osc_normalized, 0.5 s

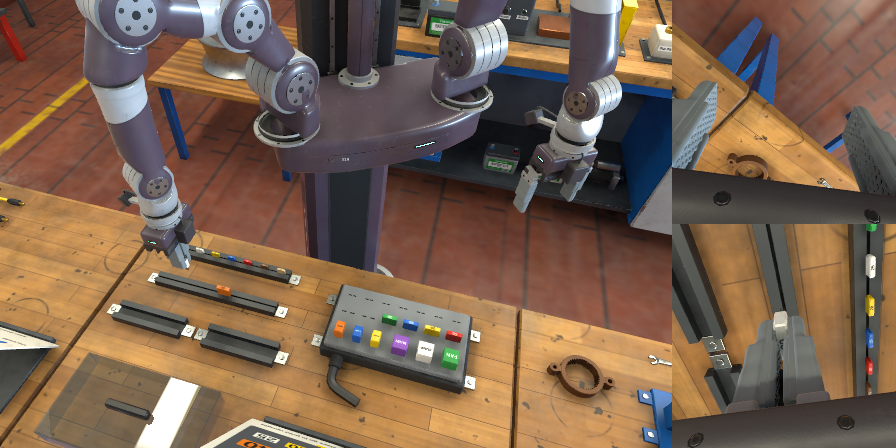R 171 -448 103, 0 0 -100, -83 55 0, 8. L 317 251 216, 0 0 -100, 0 100 0, 94. Base. Camera 816 -320 855, -64 20 -74, 29 96 0

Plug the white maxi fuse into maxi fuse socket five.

[0.391, 0.632, 0.017, 0.000, 0.000, 0.000, 1.00, 0.001, 0.002, -0.001, 0.000, 0.000, 0.000, -1.00, 0.000, 0.000, 0.000]
